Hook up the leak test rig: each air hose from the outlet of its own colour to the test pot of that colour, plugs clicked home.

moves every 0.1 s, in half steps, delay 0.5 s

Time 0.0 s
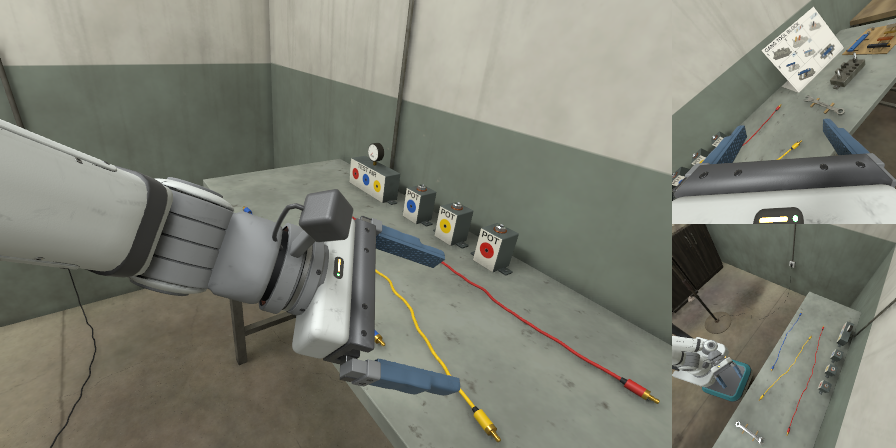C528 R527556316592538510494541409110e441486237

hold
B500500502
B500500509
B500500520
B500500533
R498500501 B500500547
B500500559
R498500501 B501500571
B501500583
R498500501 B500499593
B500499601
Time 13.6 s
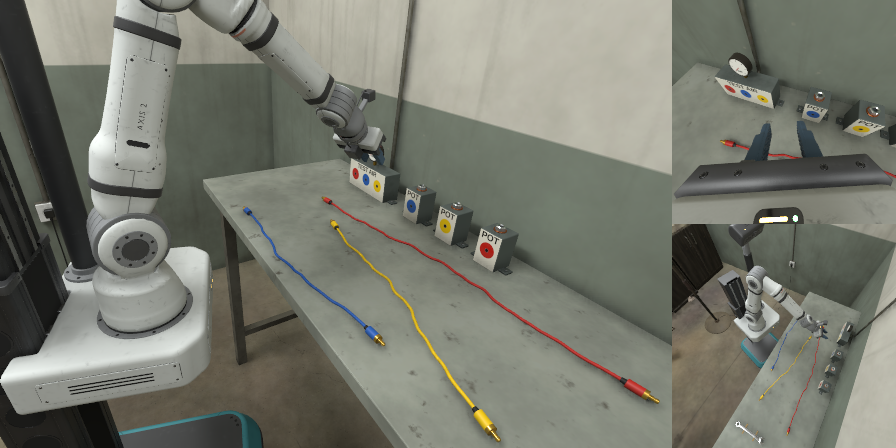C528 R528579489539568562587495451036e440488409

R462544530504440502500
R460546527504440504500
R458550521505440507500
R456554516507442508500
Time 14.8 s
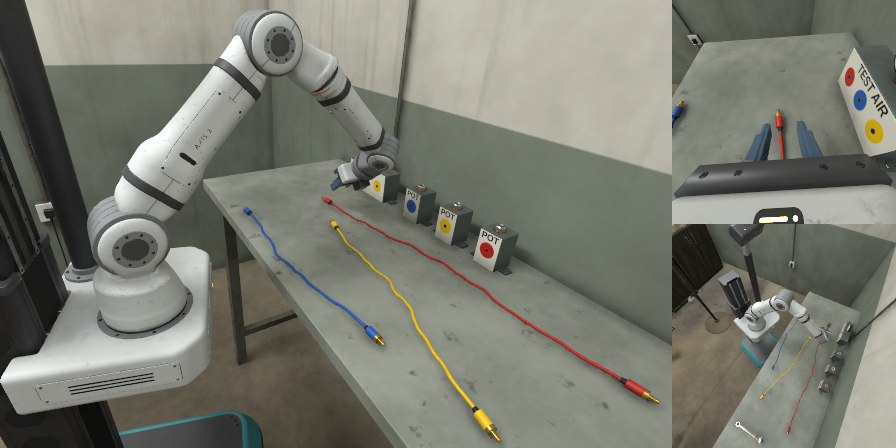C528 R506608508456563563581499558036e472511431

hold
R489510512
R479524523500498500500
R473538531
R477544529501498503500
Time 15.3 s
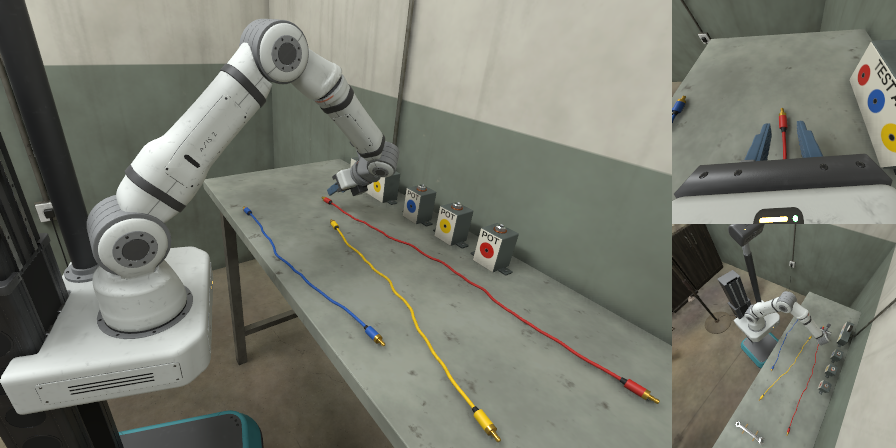C528 R506609508455564562581500559036e473512432

R481540520
R489532512500500500500
R496518504
hold
hold
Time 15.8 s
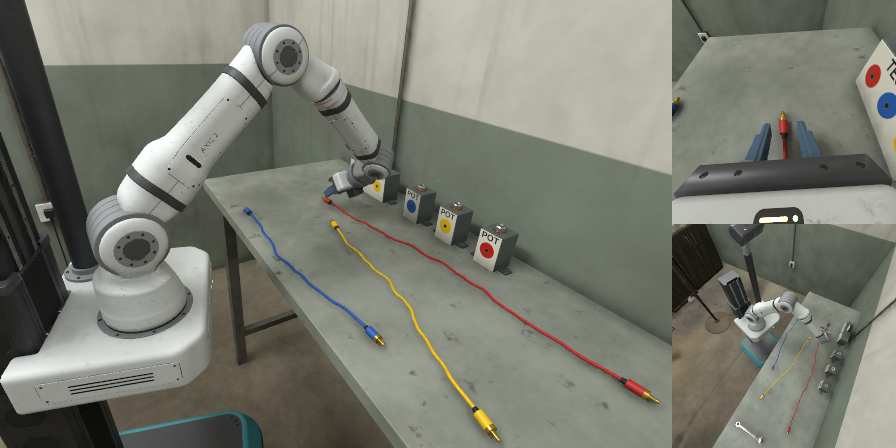C528 R502614513454564562580500560036e474515436

R500498500500500500464
hold
hold
hold
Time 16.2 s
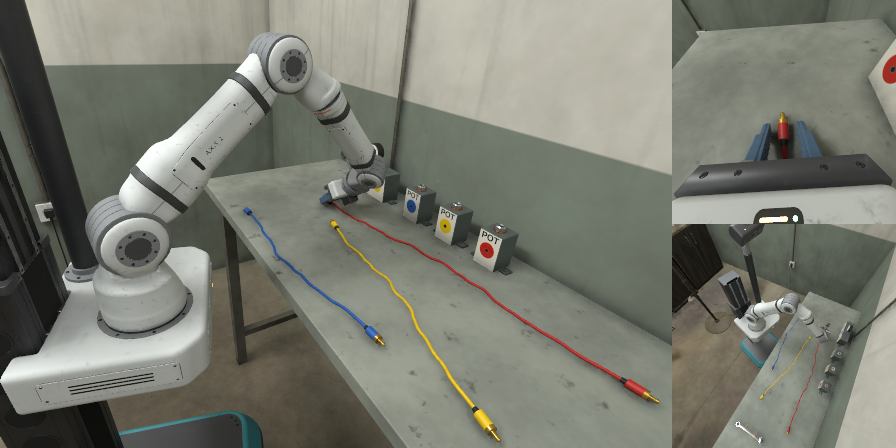C528 R500620515453563562580500560036e475518439

hold
hold
hold
hold
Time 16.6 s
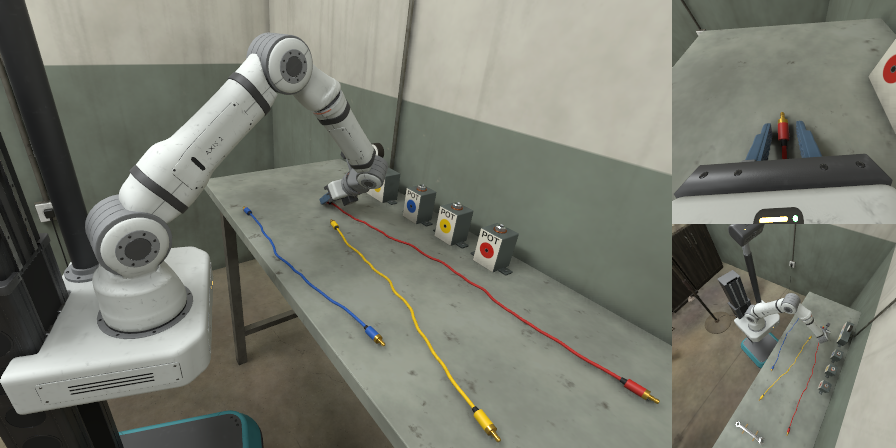C528 R500620515453563562580500560026e474518439

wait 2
R499482502501502498500
R500466504500506496500
R502458510495520493500
R503464517490534493500
R503468524487546491500
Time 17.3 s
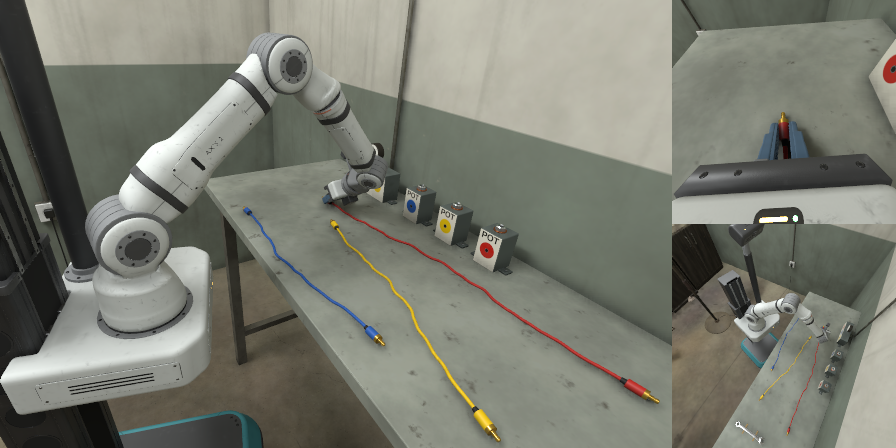C528 R500620515453563562580500560014e474518439

R504472527487552491500
R504476531488556494500
R506482532489558495500
R507486535491558495500
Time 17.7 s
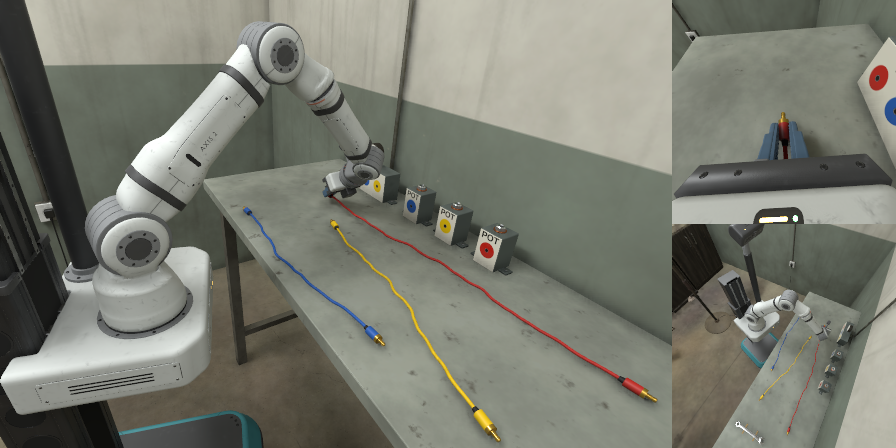C528 R500613517464567565587499549014e468511436

R507488535496558496500
R508492533497558496500
R508496533500558496500
R510498534502558496500
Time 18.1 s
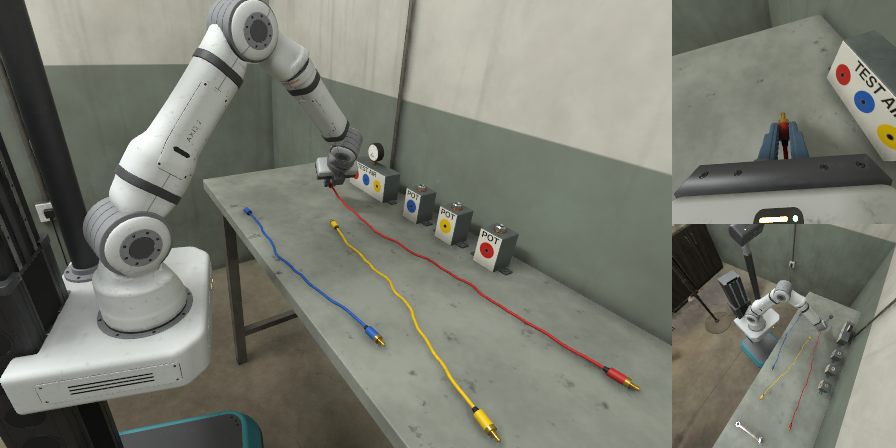C528 R501608523492574567599498514014e457503435

R511500535504558496500
R516500535507558495500
R516502535510556494500
R519504534513554493500
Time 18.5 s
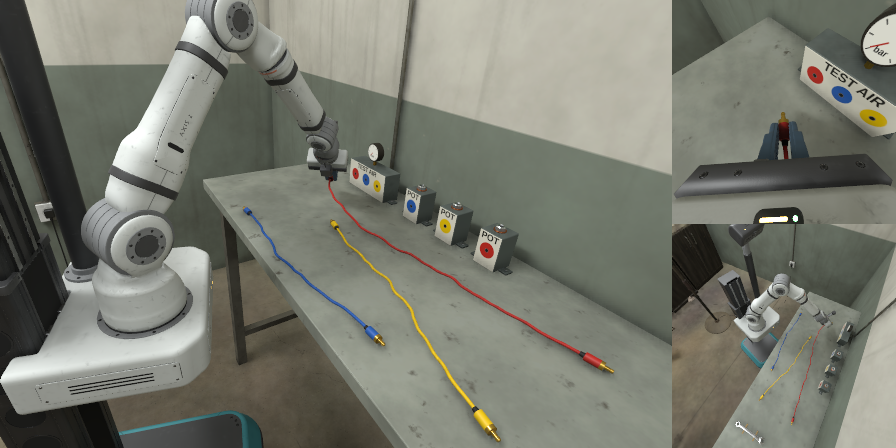C528 R503607530520575563596496474014e449501438

R521508533513552491500
R524510528513546493500
R524510523513536493500
R522510518509522496500
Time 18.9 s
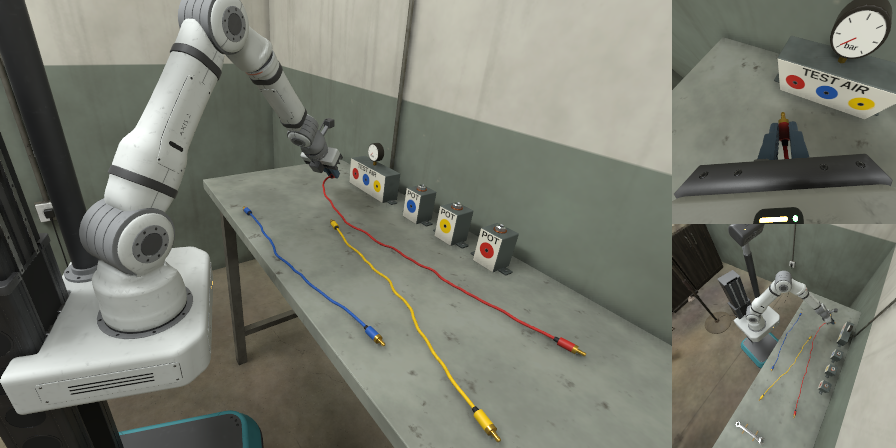C528 R505607537546571553578496438014e444504445

R519512516
R512508511
R505502503
hold
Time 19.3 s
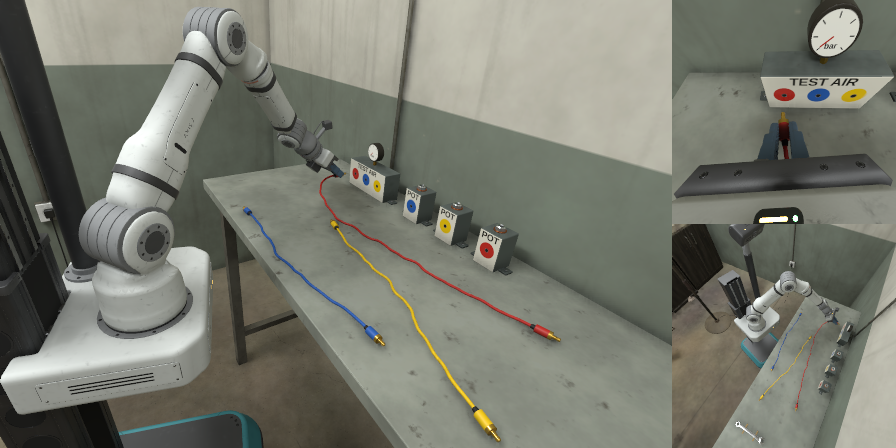C528 R510609543564565541555499416014e443510454

hold
hold
R505498503500502500500
R511496505
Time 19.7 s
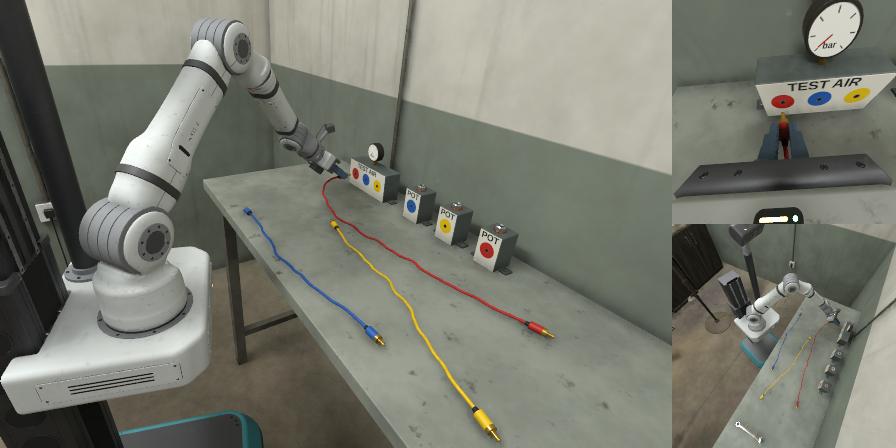C528 R513611545566563540552500414014e444513457

R516498508499502502500
R516500508
R517498511
R519498512
R521498513
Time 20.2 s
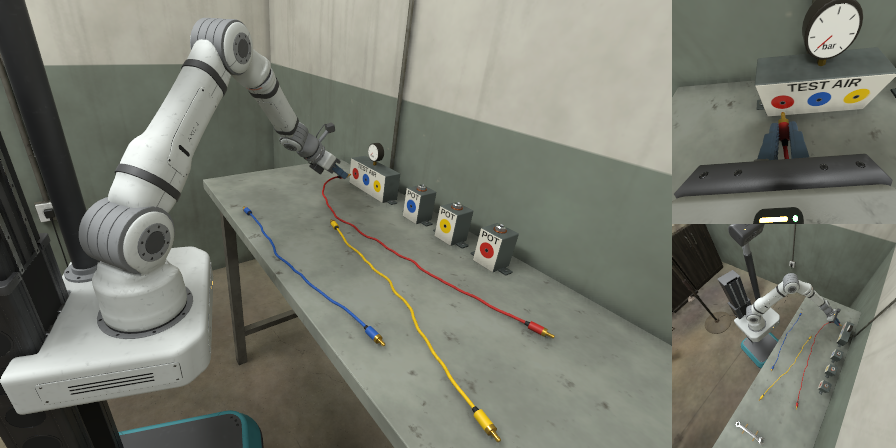C528 R514610545567563539551500414014e444514457

R521500513
R525498513
R530498515
R532498516
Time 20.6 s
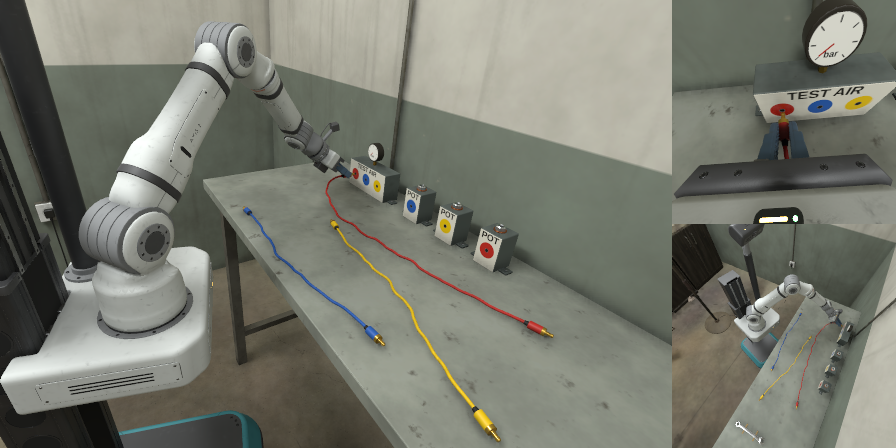C528 R517610547566564539551500414014e446515458

R536498518
hold
hold
R520498510
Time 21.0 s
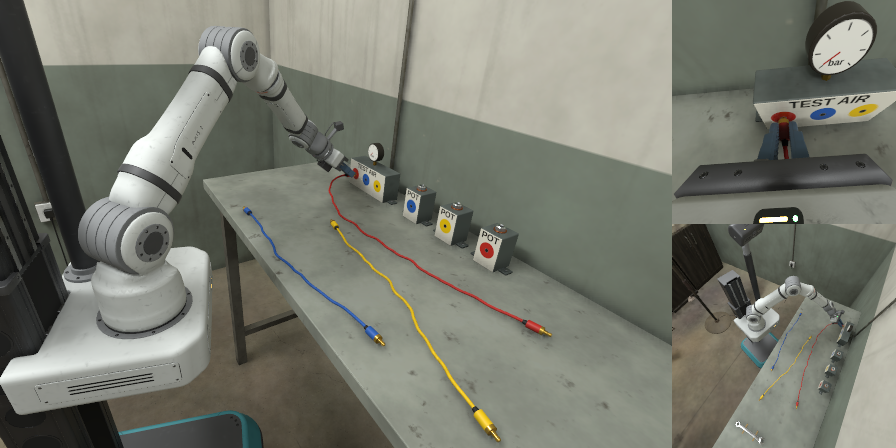C528 R519610548565565539551500414014e448517459

R512498504
R504498500
R497498496
hold
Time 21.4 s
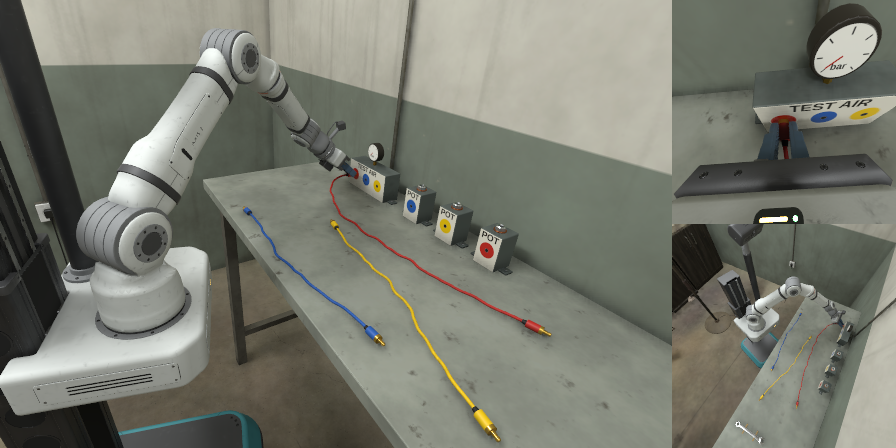C528 R520610549565566538551500414014e448518460

hold
hold
R499498497500500500522
R500498500
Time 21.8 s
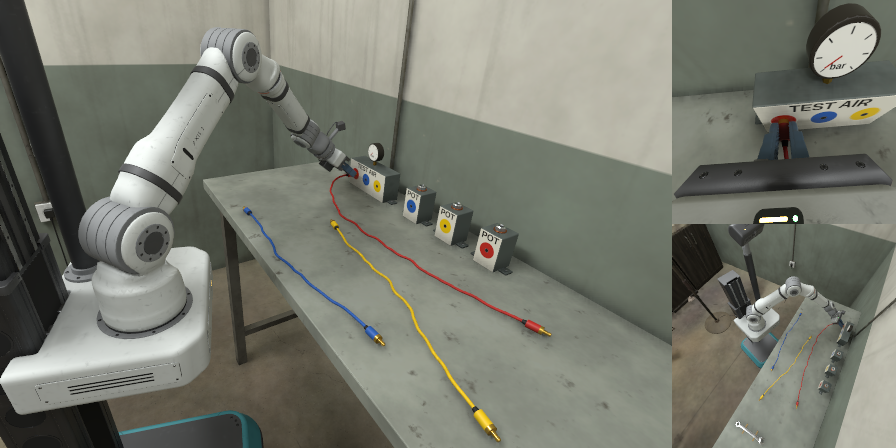C528 R520610549566564539551500414014e448517459

hold
R500498500
hold
hold
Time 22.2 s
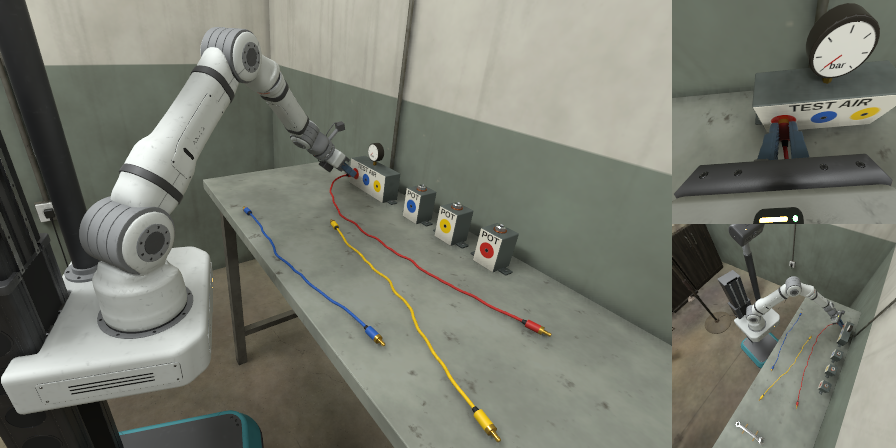C528 R520610549566564539551500414014e448517459

hold
R490484488
R483466471500502500500
R484446443500508500500
